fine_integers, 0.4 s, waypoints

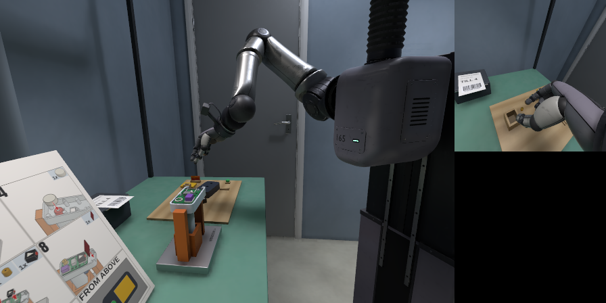R 453 -218 179, 57 10 -82, 16 -99 -1, 14, tips 12 21 104, 12 59 107, 5 36 63, -8 34 55. Base. Camera 499 407 329, -22 -95 -21, -97 23 -4
45278,-21841,17904,-29339,-2335,-9269,1389,1238,2110,10442,1181,5878,10669,534,3641,6260,-825,3396,5522,0,0,0

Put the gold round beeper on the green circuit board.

46400,-29202,10918,-30157,1418,-9541,1407,1253,2155,10440,1026,5914,10652,530,3633,6260,-825,3378,5457,-1,-3,0
